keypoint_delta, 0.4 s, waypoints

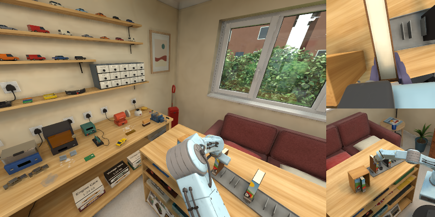R 336 583 543, 39 87 31, 62 0 -79, 24. Base. Camera 760, 0 41 91, 100 0 0

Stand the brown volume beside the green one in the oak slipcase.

R351495472520501476488501513 B500500500
